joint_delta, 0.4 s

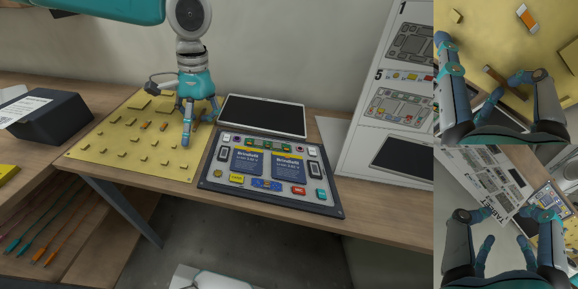R joints 117 52 -84 98 110 -102 -23, 442 -182 382, 10 -26 -96, 1 97 -26, 60, tips 0 -37 123, 36 0 123, 0 36 123, -36 0 123. L joints 66 35 -77 87 72 -78 -25, 468 137 7, 0 0 -100, 1 100 0, 12, tips 0 13 111, 92 0 112, 0 -13 111, -94 0 111. Torso joints 428. Base. Head 13 46. Camera 156 18 258, 68 16 -72, 22 -97 0

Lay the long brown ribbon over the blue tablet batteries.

R500500500500500500500499t500500500i500500500m500500500r500500500 L499500500500499501500493t500495500i505500496m500505500r497500498 E499499
